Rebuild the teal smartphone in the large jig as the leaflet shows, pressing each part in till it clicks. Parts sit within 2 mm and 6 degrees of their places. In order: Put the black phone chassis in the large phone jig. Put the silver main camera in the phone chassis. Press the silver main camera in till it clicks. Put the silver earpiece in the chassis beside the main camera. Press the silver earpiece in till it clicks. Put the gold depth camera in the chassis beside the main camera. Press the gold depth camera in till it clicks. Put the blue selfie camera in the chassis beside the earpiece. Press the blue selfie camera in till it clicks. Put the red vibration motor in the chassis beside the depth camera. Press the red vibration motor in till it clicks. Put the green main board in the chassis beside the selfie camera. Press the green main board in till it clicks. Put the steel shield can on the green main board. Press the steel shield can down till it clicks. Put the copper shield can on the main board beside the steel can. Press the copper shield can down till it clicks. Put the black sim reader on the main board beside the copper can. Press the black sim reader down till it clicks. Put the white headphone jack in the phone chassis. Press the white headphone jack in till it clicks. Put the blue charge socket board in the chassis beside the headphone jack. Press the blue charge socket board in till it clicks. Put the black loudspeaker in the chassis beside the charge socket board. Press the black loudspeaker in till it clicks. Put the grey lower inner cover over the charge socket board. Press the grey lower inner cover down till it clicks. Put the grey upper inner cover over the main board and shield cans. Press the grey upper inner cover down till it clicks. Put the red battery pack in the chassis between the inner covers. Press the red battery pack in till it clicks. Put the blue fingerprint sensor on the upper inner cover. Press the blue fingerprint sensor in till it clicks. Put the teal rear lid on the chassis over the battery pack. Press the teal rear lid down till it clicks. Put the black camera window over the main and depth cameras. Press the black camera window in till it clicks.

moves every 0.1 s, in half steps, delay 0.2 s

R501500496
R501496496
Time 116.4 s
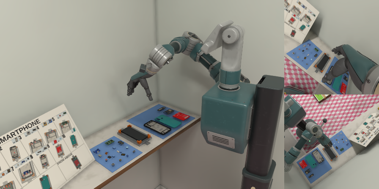C525 R492625518499600500418499557096t515488623i521606624m504606625r487607622l472604602e556582574

R501488496e500490502
R500476498e500478502
R500466498e500466502
R501456496e502458500
R501446496e502452498
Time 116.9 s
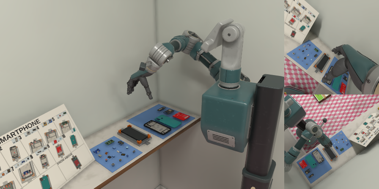C525 R492621518499600500418500557096t515488623i521606624m504606625r487607622l472604602e556578574

R501442496e502452498
R500452498e500458502
R500454498e500456502
R501454496e500454502
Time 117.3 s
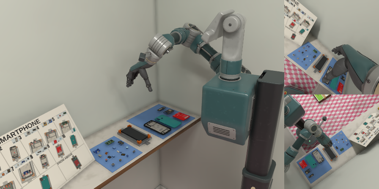C525 R492611518499600500418500557096t515488623i521606624m504606625r487607622l472604602e556568574

R501452496e500452500
R501450496e500454500
R501454496e502456502
R501454496e502456500
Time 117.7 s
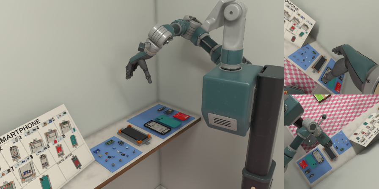C525 R492602518499600500418500557096t515488623i521606624m504606625r487607622l472604602e556559574

R503458496e500460502
R500456498e500458502
R501454496e500456502
R501454496e500456500
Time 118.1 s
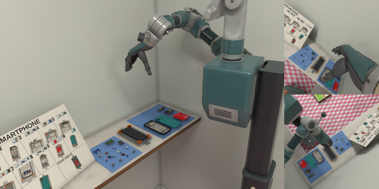C525 R492593518499600500418500557096t515488623i521606624m504606625r487607622l472604602e556550574

R501456496e500458500
R501458496e500458502
R501454496e500456502
R501456496e500456502
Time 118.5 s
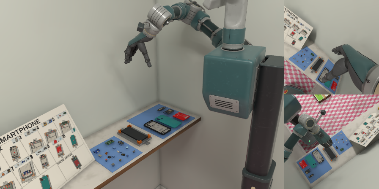C525 R492584518499600500418500557096t515488623i521606624m504606625r487607622l472604602e556541574

R501462496e500460502
R501474496e499470504
hold
hold
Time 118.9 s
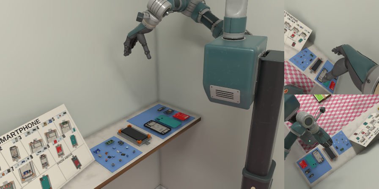C525 R492575518499600500418500557096t515488623i521606624m504606625r487607622l472604602e556533574

hold
hold
hold
hold
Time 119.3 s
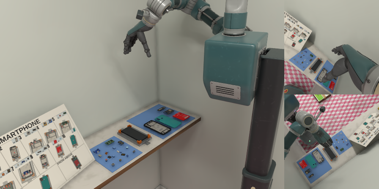C525 R492575518499600500418500557096t515488623i521606624m504606625r487607622l472604602e556532574

R501498496 B500501500
B499509500
R501498496 B498521500
B496535500
B495546500
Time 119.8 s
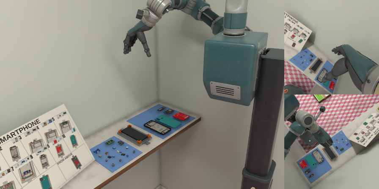C525 R491575516499600499418500557096t515488623i521606624m504606625r487607622l472604602e554532571

B494555500
B494561500
B494563499
B494560499
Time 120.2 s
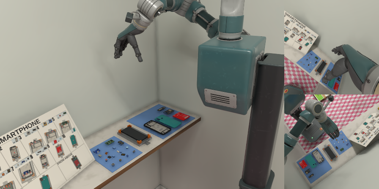C525 R480575496499600500418500557096t515488623i521606624m504606625r487607622l472604602e543532553

B494554499
B495546500
B496535500
B498522500
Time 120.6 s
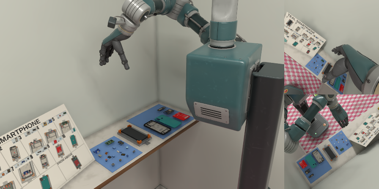C525 R470575477499600500418500558096t515488623i521606624m504606625r487607622l472604602e534532534

B499509500
hold
hold
hold
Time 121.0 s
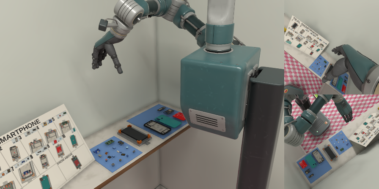C525 R467575472499600500418500558096t515488623i521606624m504606625r487607622l472604602e531532529

hold
hold
hold
hold
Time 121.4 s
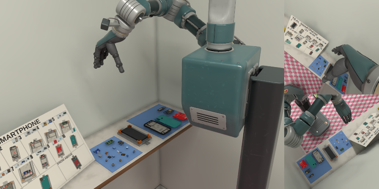C525 R467575472499600500418500558096t515488623i521606624m504606625r487607622l472604602e531532529

hold
hold
R501502496498502500500
R498506500494508499500
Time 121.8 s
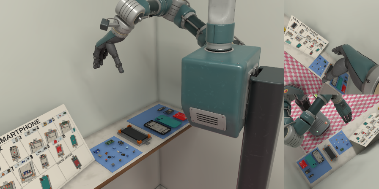C525 R467575472499600500418500558096t515488623i521606624m504606625r487607622l472604602e531532529

R495514505486516498500e505508509
R494520513480524497500e510510514
R493528517472532496500e514514516
R492534523466542495500e515522521
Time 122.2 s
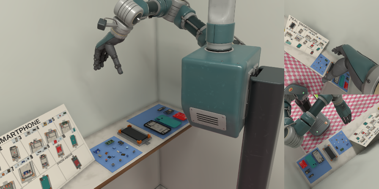C525 R466577473500600491424506565096t515488623i521606624m504606625r487607622l472604602e532533530

R491540529462552494500e519524523
R490546535459560493500e522526526
R490552539453570490500e526530528
R490556547449580488500e527534531
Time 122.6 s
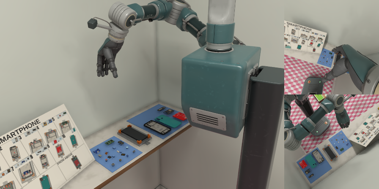C525 R465585479497594466450528582096t515488623i521606624m504606625r487607622l472604602e535538534

R491564555450588486500e531536531
R494568562450596484500e537538532
R497574568449606479500e540540531
R502578577449612478500e542540529
